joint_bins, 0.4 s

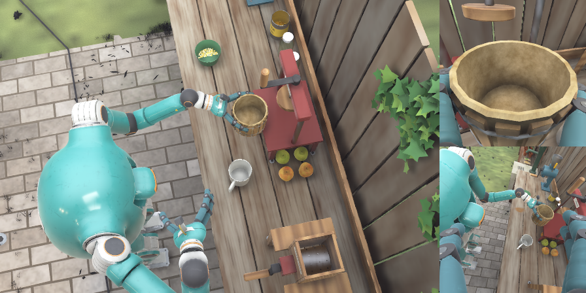R joints 76 69 8 108 136 -94 66, 295 -177 652, 2 85 -52, 95 14 28, 126, tips 0 -75 146, 12 74 147, -12 74 147. L joints 21 16 10 114 -143 52 -107, 582 242 253, 91 -33 -26, -34 -94 0, 126, tips 0 75 145, 12 -72 146, -12 -71 147. Torso joints 473. Camera 340 -515 2024, 6 34 -94, 98 -20 -1

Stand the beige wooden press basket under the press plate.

128 128 128 128 128 128 128 255 128 128 128 128 128 128 128 128 128 132 130 133 121 123 126 132 232 128 128 128 128 128 128 128 128 128 128
